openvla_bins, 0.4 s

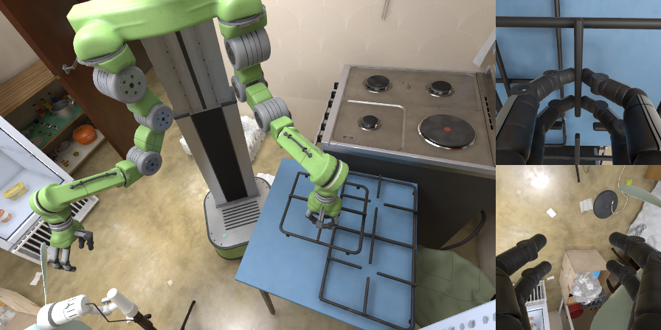R -579 310 875, -6 84 54, -16 53 -83, 69, tips 18 -43 147, 18 42 147, -18 42 147, -18 -42 147. L 239 176 826, 16 62 77, -91 -20 35, 1, tips 19 8 145, 18 -9 146, -18 -8 147, -18 8 146. Base. Camera 1659, -16 -62 -76

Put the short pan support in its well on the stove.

128 128 128 128 128 128 141 128 128 128 128 128 128 128 128 128 128 128 128 172 77 138 129 129 127 0 128 128 128 128 128 128 128 128 128 128 128 128 128 128 128
